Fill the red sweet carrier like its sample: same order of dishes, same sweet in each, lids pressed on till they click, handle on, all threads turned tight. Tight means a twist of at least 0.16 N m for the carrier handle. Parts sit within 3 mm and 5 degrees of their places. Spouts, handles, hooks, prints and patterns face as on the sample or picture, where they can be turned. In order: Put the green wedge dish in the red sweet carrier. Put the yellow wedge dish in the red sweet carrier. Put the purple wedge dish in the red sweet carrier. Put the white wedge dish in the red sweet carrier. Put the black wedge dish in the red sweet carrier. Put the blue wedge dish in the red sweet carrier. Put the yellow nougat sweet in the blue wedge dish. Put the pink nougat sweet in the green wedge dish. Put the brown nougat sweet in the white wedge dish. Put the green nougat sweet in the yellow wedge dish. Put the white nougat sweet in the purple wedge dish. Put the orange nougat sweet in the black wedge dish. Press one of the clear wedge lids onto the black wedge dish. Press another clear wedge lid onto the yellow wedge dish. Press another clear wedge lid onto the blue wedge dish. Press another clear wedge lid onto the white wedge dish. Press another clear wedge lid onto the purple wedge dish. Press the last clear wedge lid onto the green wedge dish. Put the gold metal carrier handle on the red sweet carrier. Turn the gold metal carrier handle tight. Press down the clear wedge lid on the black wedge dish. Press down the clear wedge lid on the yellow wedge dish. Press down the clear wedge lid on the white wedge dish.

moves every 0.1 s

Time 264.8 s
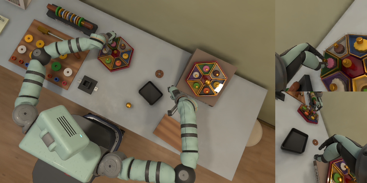C581 R547781293499600500469500595011t512523604i513556605m505536562e548724200 L465802375500600501446501416003t513473604i513452606m505463555e380758335

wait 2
Lt500493498i501508497
Lt500491498i501509497m500500499
L499500499t501489497i502511496
L499504499t501488497i502512496m500499498
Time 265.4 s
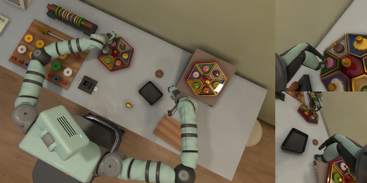C581 R547781293499600500469500595011t512523604i513556605m505536562e548724200 L465803375500600501446501416003t513473604i513452606m505463554e380759335

L499507499t501487496i502513495
R499499500 L499511499
L499514500
L499514500
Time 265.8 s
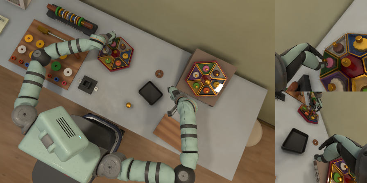C581 R546781292499600500468500595011t512523604i513556605m505536562e548724200 L465803375501600501446502416003t513473604i513453606m505462553e380760335

hold
hold
L499506500
L498500499t501490497i502510496
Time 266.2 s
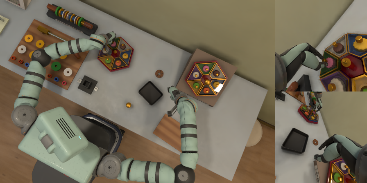C581 R547781292499600500469500595011t512523604i513556605m505536562e548724201 L465803375501600501446501416003t513473604i513453605m505462553e380760335

L499499499t500497499i500503499
Lt500501500i500499500
L498499498t500501500i500498500
Lt500501500i500497500
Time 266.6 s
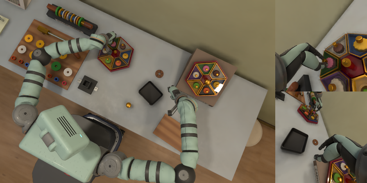C581 R547781293499600500469500595011t512523604i513556605m505536562e548724200 L465803375500600501446501416005t513475604i513452605m505462553e380759335

Lt500502500i499497500
Lt500506500i499493500m500500501
Lt500506500i499491500m500499503
Lt500506500i499491500m500500504
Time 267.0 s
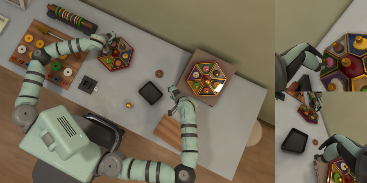C581 R547781293499600500469500595011t512523604i513556605m505536562e548724200 L465803375500600501446501416011t513478604i513446605m505462554e380759335

Lt500504500m500502506
L499498500t500503500
L499493500t500497500i500501500m500501505
L499486499t500491499i501507499m500500502
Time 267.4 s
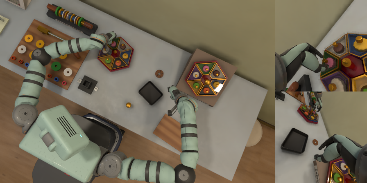C581 R547781293499600500469500595011t512523604i513556605m505536562e548724200 L465802375500600501446501416016t513481604i512441605m505464560e380759335

L499478499t501486498i502512498m500500498
L499473499t500501500i500499500m500500501
L498477499t500499500i500502500m500500501
L498484499t499505501i499496501
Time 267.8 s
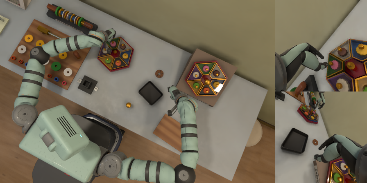C581 R547781293499600500469500595011t512523604i513556605m505536562e548724200 L465793375500600501446501416007t513475604i513446605m505464561e380754336

L499491499t500503501m500500501
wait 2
Li500499500
hold
Lt500504500i500495501m500499503
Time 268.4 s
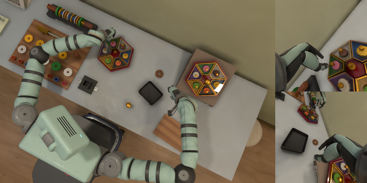C581 R547781293499600500469500595011t512523604i513556605m505536562e548724200 L465791375500600501446501416011t513478605i513444605m505464562e380753336

Lt500513502i500486502m499496519
Lt500524501i502477501m497478536
Lt500526499i504474499m497457538
Lt501518497i504483498m499456523
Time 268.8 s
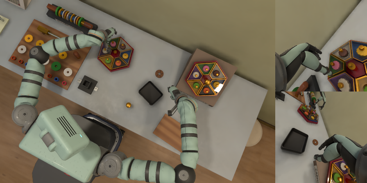C581 R547781293499600500469500595011t512523604i513556605m505536562e548724200 L465791375500600501446501416063t513502606i515418606m502435603e380753336

Lt500512497i503490498m501470507
Li502495499m501485500
Lm500491499
Lt500495501i500502501m500502500
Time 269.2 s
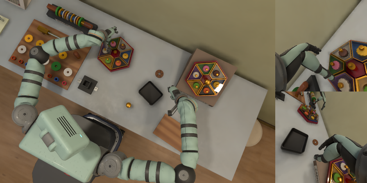C581 R547781293499600500469500595011t512523604i513556605m505536562e548724200 L465791375500600501446501416080t513510603i518412605m503412605e380753336

L500498494500501500500t500489501i500507501m500510500
L502498487500502501500t500486501i500512501m500512500
L506499475500503500500t500488500i500511500m500512500
L509499462499505500500t500489500i500510499m500512500
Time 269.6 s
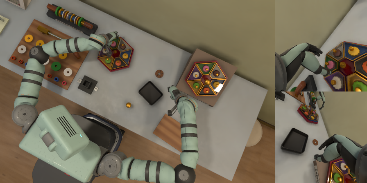C581 R547781293499600500469500595011t512523604i513556605m505536562e548724200 L467791367500600501442500418057t513495605i518425606m503426605e380753336

L511498453499506500500t500489500i500510500m500511500
L513498447500507500500t500494500i500506500m500505500
L514499444500507500500t500496500i500505500m500503500
L514499444499507500500t500499500i500501500
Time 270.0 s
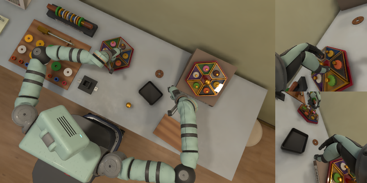C581 R547781293499600500469500595011t512523604i513556605m505536562e548724200 L473791344500600501434501425041t513487605i518433605m503434605e383753335

L514498444499507500500t500495499i500503499m500503499
L514498444499507500500t500501500i500501500m500501500
L514499444499507501500t500496500i500504500m500502500
L514498444499507500500t500501500i500501500m500499500
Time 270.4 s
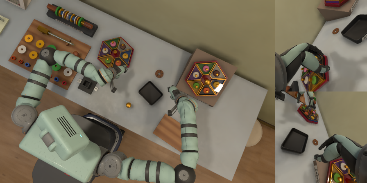C581 R547781293499600500469500595011t512523604i513556605m505536562e548724200 L480791319499600500427500432036t513485604i517436605m503436605e392752333

L514498444499508500500
L514498445500508500500m500499500
L514499445500507500500
L514500445499507500500
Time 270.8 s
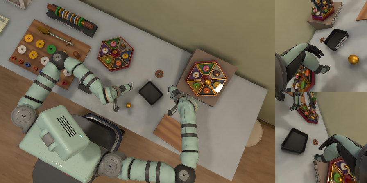C581 R547781293499600500469500595011t512523604i513556605m505536562e548724200 L486791294499600500419499441038t513486604i517436605m503435605e407749328

L512506451499506500500
L509514461500505499500
L504518477500503499500
L501516491
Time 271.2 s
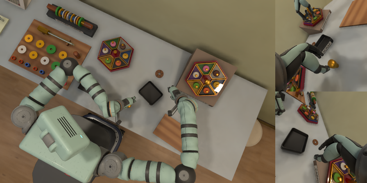C581 R547781292499600500469500595011t512523604i513556605m505536562e548724200 L490798280499600501416500446038t513486604i517436605m503435605e418752321

L499509498499501500500
L498502499
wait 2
L499499500
hold
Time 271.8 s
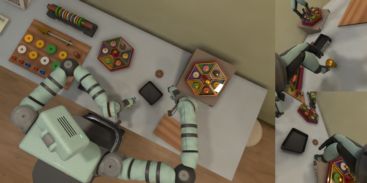C581 R547781293499600500469500595011t512523604i513556605m505536562e548724200 L490799280499600500416499446038t513486604i517436605m503435605e418754321

hold
hold
L498503499
L498508499
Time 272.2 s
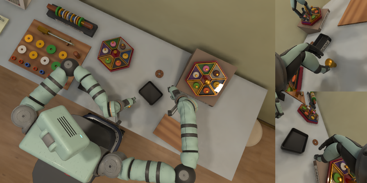C581 R547781293499600500469500595011t512523604i513556605m505536562e548724200 L490801280499600500416499446038t513486604i517436605m503435605e418754321

L498514500500499499500
L499518500
L499516500
L498511500
